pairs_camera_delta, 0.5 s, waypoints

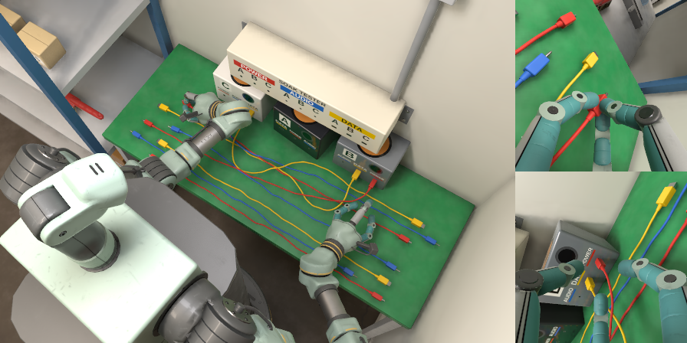R 285 103 1334, 61 -58 54, -18 56 81, 45, tips 0 -30 147, 26 15 147, -26 15 147. L -209 -207 1512, -63 -24 74, -48 -63 -61, 5, tips 0 6 146, 14 -4 147, -10 -4 148. Base. Camera 1372, -3 -38 -93

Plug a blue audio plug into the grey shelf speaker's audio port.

R: position x=+5 y=+63 z=-40 rotation rx=-0.9 ry=+6.2 rz=+35.5 grip=+1 thumb thumb_x=+0 thumb_y=-1 thumb_z=+0 index index_x=+1 index_y=+0 index_z=+0 middle middle_x=-1 middle_y=+1 middle_z=+0 | L: position x=+2 y=-19 z=-39 rotation rx=+2.9 ry=+13.5 rz=+33.7 grip=-5 thumb thumb_x=+0 thumb_y=-6 thumb_z=-3 index index_x=-14 index_y=+5 index_z=-7 middle middle_x=+14 middle_y=+6 middle_z=-7 | base forward=+0 left=+0 turn_left=+0.0
